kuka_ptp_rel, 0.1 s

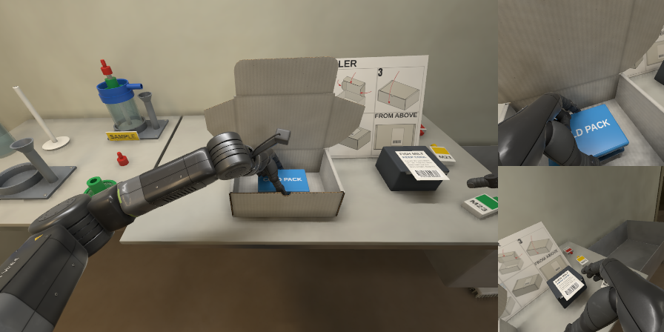R joints 55 73 -26 127 50 -69 110, 538 -302 200, 56 56 -61, 70 -71 0, 96, tips 15 -12 123, 21 106 124, 4 106 125, -13 107 122, -28 104 102. L joints 74 34 -62 103 43 -69 85, 600 56 52, 10 -51 -86, -98 -20 1, 55, tips 15 1 125, 15 -95 127, 6 -45 63, -10 -43 56, -22 -42 51. Torso joints 178. Base. Head 14 31. Camera 167 21 468, 73 21 -65, 24 -97 -4

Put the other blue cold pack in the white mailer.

L: PTP_REL {A1 -0.64, A2 0.00, A3 -0.14, A4 -0.25, A5 -0.55, A6 0.62, A7 -0.03}
L: GRIP(39.8)
L: SET_thumb({thumb_x -0.2, thumb_y 4.7, thumb_z 0.1})
L: SET_index({index_x -1.0, index_y -4.4, index_z -0.4})
